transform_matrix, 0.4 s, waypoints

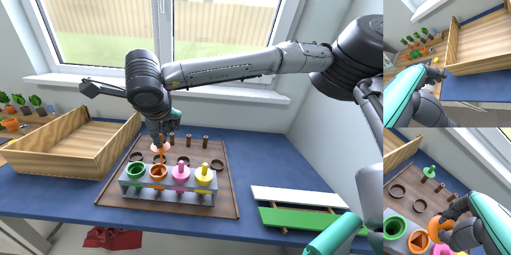R 466 -108 206, 1 0 -100, 87 -49 1, 8, tips 15 35 124, 24 57 126, 7 58 125, -10 42 56, -22 42 51. L 505 316 260, 0 0 -100, -100 0 0, 96, tips 15 12 123, 21 -106 124, 4 -106 125, -13 -107 122, -28 -104 102. Base. Head -25 24. Camera 148 -39 452, 76 -39 -52, -42 -90 6
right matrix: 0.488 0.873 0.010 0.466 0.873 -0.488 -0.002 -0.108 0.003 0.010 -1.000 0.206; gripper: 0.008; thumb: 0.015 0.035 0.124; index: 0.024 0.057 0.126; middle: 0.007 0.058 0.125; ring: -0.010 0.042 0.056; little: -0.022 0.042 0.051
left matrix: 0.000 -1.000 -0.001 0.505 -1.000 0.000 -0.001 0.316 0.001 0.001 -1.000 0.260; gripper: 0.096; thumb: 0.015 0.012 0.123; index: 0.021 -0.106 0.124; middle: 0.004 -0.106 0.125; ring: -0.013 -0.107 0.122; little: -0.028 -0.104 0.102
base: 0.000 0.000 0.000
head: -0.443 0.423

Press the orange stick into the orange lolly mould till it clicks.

right matrix: 0.487 0.873 0.004 0.454 0.873 -0.487 0.000 -0.095 0.002 0.003 -1.000 0.205; gripper: 0.000; thumb: 0.017 0.053 0.117; index: 0.022 0.047 0.122; middle: 0.006 0.050 0.121; ring: -0.010 0.041 0.057; little: -0.021 0.042 0.051
left matrix: 0.000 -1.000 0.000 0.506 -1.000 0.000 -0.001 0.316 0.001 0.000 -1.000 0.260
head: -0.441 0.424
